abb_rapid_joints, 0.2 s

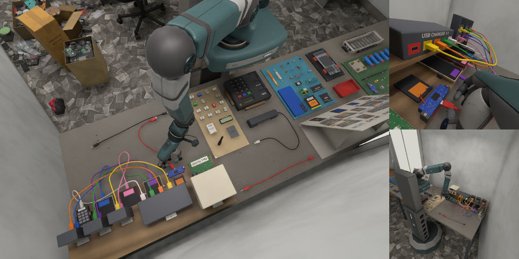R joints 57 68 124 -54 36, 324 -347 837, 39 5 -92, 9 -100 -2, 11, tips 18 28 107, 18 65 108, 6 44 69. Torso joints 800. Base. Camera 520 -355 1690, -33 18 -93, 40 92 3
MoveAbsJ [57.0,67.5,124.3,-53.8,36.0], vmax, fine, tool0;
g_MoveTo 11.2;
Set_thumb [18.3,28.4,106.7];
Set_index [17.9,65.0,107.7];
Set_middle [6.0,44.3,68.8];
Set_torso [800.3];
Set_base [0.0,0.0,0.0];

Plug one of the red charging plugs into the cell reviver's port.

MoveAbsJ [58.4,71.0,125.1,-61.8,41.3], vmax, fine, tool0;
g_MoveTo 10.9;
Set_thumb [18.1,28.8,106.5];
Set_index [18.1,64.6,108.0];
Set_middle [6.0,43.3,73.8];
Set_base [0.1,0.0,0.0];
